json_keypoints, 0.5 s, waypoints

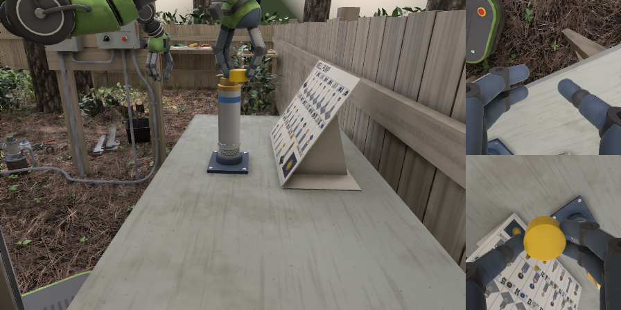R 457 -357 277, -1 -2 -100, -35 94 -1, 32, tips 0 -25 145, 12 24 147, -12 24 146. L 521 221 192, 0 0 -100, 94 34 0, 29, tips 0 24 145, 12 -23 147, -12 -23 146. Base. Camera 34 -935 365, 54 76 -37, 82 -57 1
{"right": {"points": [458.5, -355.1, 396.6, 466.1, -381.2, 276.9, 448.3, -332.7, 276.4], "thumb": [0.0, -24.8, 144.7], "index": [11.5, 24.2, 146.8], "middle": [-11.5, 23.5, 146.3]}, "left": {"points": [521.4, 220.9, 312.3, 544.4, 229.1, 192.3, 498.4, 212.2, 192.4], "thumb": [0.0, 23.5, 145.0], "index": [11.5, -22.5, 146.7], "middle": [-11.5, -22.6, 146.4]}, "base": [0.0, 0.0, 0.000]}

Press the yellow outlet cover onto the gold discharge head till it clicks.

{"right": {"points": [525.4, -247.4, 420.9, 531.6, -265.8, 301.0, 516.3, -232.3, 300.8], "thumb": [0.0, -4.7, 137.4], "index": [11.5, 6.0, 140.5], "middle": [-11.5, 7.3, 141.0]}, "left": {"points": [521.4, 220.9, 312.4, 544.4, 229.1, 192.3, 498.2, 212.2, 192.4], "thumb": [0.0, 24.5, 145.0], "index": [11.5, -23.0, 146.8], "middle": [-11.5, -23.2, 146.4]}}
